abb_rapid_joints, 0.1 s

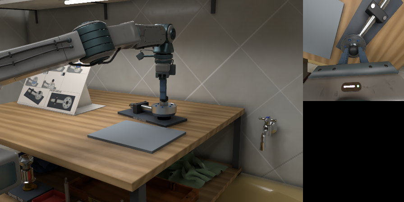R joints 42 74 76 47 112 -91 -111, 712 -229 104, 0 2 -100, 91 42 1, 31. Torso joints 503. Base. Camera -238 -764 329, 83 51 -22, 52 -85 -2
MoveAbsJ [41.7,74.2,75.9,46.8,112.0,-90.6,-111.4], vmax, fine, tool0;
g_MoveTo 30.5;
Set_torso [503.1];
Set_base [0.0,0.0,0.0];

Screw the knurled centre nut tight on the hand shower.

MoveAbsJ [41.4,73.3,73.6,46.6,114.3,-89.9,-83.3], vmax, fine, tool0;
g_MoveTo 26.6;
Set_base [-0.1,0.0,0.0];
